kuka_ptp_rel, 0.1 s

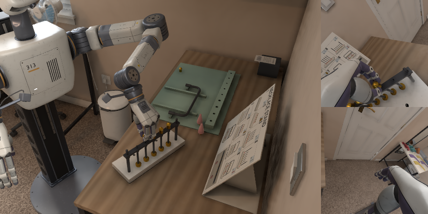R joints 91 71 -69 134 -112 103 -100, 443 -299 241, 0 0 -100, 91 -41 0, 96, tips 15 -12 123, 21 106 124, 4 106 125, -13 107 122, -28 104 102. L joints 106 39 -107 110 64 -66 75, 574 111 158, 0 0 -100, -100 9 0, 8, tips 16 -34 124, 24 -57 125, 7 -57 125, -10 -42 60, -21 -41 55. Torso joints 634. Base. Camera 1135 -402 897, -54 57 -62, 73 68 -1

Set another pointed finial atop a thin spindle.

L: PTP_REL {A1 -0.14, A2 -0.05, A3 -0.03, A4 -0.06, A5 -0.14, A6 0.06, A7 0.05}
L: GRIP(0.0)
